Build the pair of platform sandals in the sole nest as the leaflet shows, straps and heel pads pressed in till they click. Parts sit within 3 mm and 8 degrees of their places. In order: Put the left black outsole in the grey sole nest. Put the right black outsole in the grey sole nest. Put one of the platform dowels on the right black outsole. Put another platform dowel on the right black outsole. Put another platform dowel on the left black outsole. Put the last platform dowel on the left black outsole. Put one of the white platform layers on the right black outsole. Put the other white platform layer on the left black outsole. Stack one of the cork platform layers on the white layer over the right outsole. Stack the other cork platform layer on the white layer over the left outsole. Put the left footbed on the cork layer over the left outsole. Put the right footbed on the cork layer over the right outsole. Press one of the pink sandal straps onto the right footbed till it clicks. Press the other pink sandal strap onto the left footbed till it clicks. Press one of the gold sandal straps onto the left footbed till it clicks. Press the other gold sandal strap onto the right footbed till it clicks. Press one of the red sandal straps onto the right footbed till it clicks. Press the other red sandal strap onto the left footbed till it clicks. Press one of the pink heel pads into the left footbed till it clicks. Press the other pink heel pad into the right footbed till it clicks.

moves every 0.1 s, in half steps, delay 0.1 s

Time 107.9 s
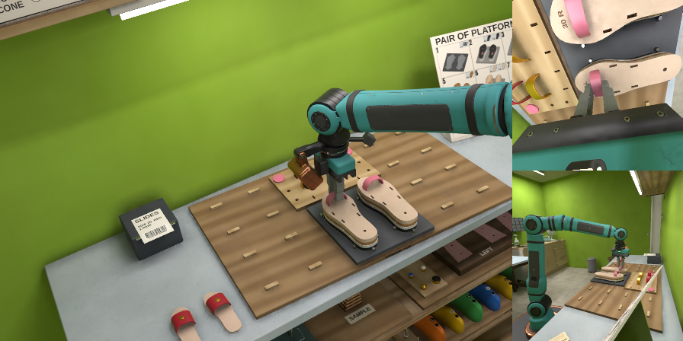C535 R521710511499600500542500409017

hold
hold
R501500498
R501504498
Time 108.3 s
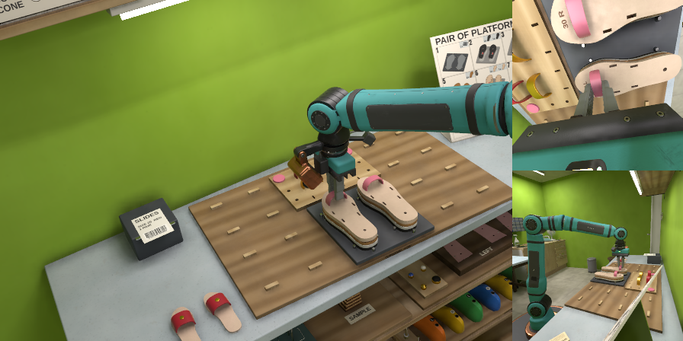C535 R521710511499600500542500409017

hold
R503502499500500500510
R503500499499500502507
hold
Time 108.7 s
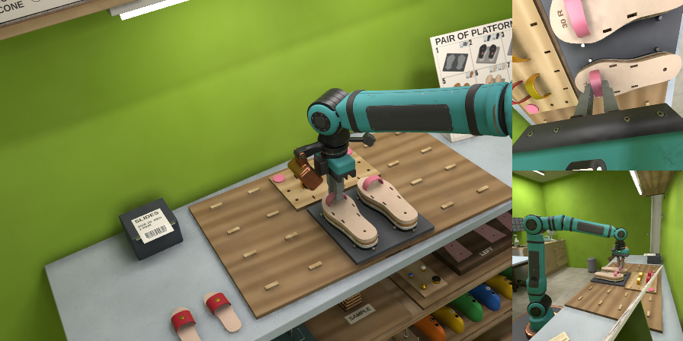C535 R521710511499600500542500409026

hold
R501494498
R501484498
R501472498
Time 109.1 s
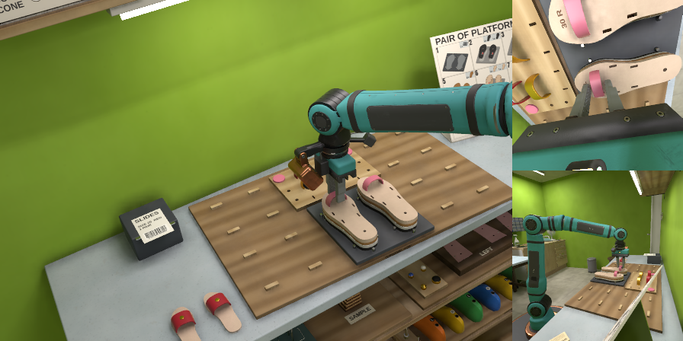C535 R521710511499600499542500409024

R503466499
R501470503
R494480517
R486488540501498498510
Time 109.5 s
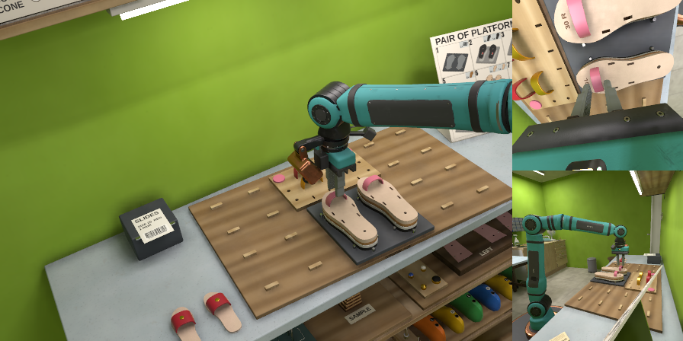C535 R521706511499600499542500409024

R472498575
R461506603
R452514621
R451520623
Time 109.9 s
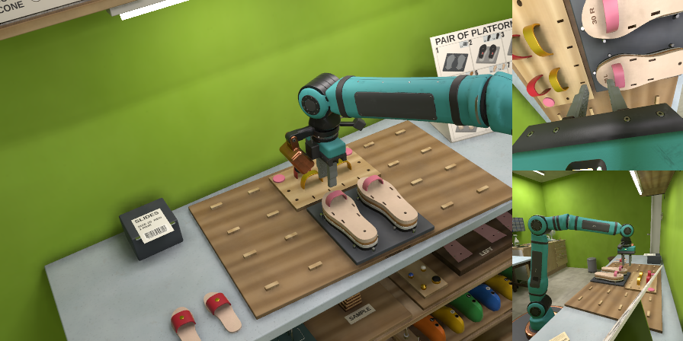C535 R516706523500600499543500410034

R459522607
R467522584
R479518554
R488512530
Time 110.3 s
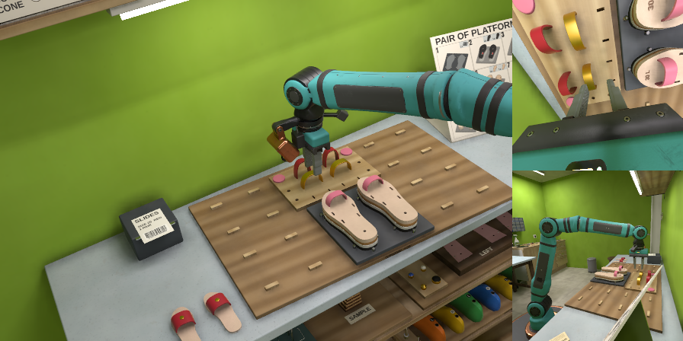C535 R509710540500600499542499409034

hold
hold
hold
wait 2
R503508499
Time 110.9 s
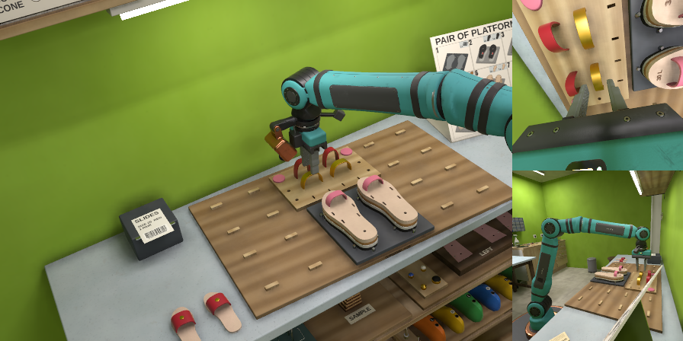C535 R508711543500600500543500410034

R503518499
R503526499
R501526498
R501520498
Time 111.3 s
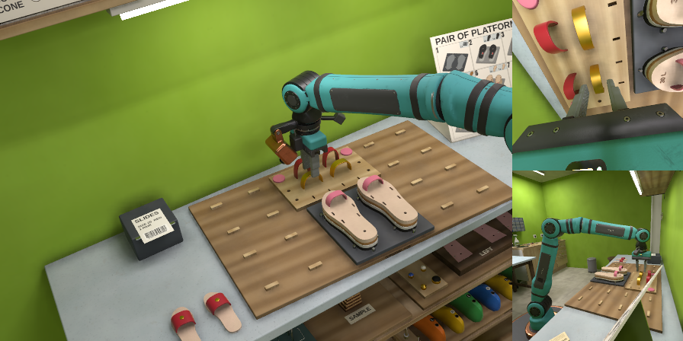C535 R508714543500600500543500410034

R501512498
hold
R501500498503498499466
hold
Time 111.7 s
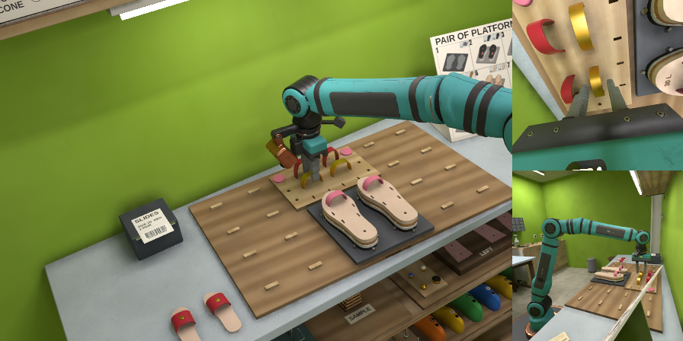C535 R508717543500600500543500410034

R501498498500500500500
hold
hold
R503494499500500500500
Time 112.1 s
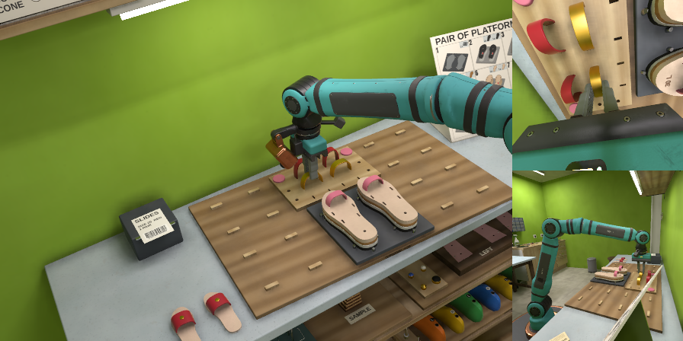C535 R508717543500600500543500410017

R503488499
R503478499
R502466496
R509452482
R517438459
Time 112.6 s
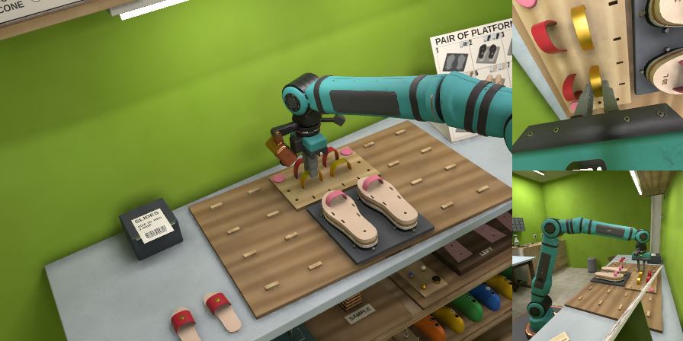C535 R508714543500600500543500410017

R532426422
R545422391
R553428370
R556440363
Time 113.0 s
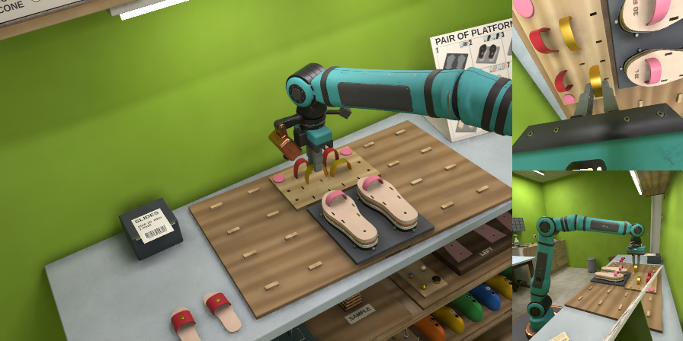C535 R512704533500600500543501410017

R554462368498502499500
R550488382
R540520406
R529542434
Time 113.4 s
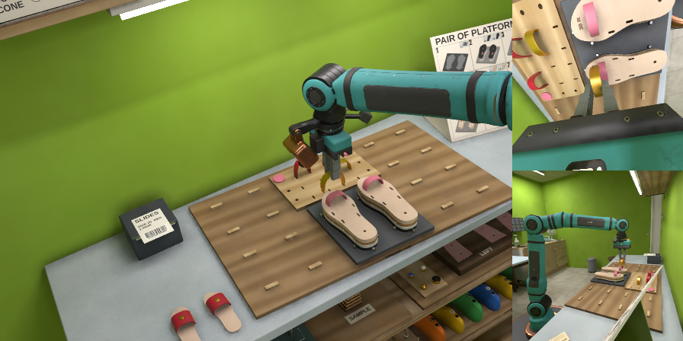C535 R521697512500600501542501409017

R516542461
R508530482
hold
hold
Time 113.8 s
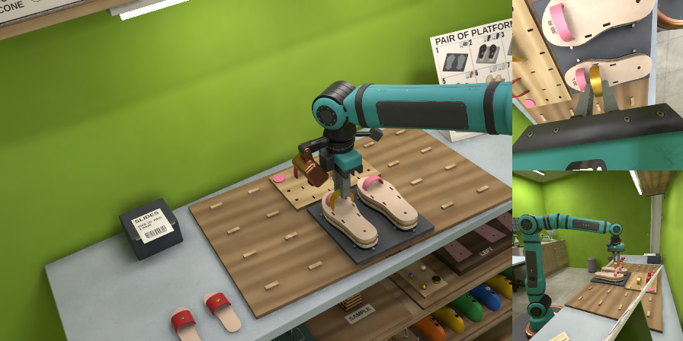C535 R524703503500600500542500409017

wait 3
R501500498
R501504498
R501510498
R503514499
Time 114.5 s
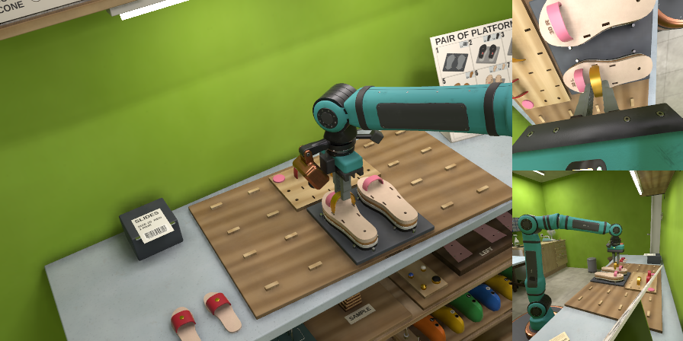C535 R524704503500600500542500409017

R503518499
R503520499
R501520498
R501518498
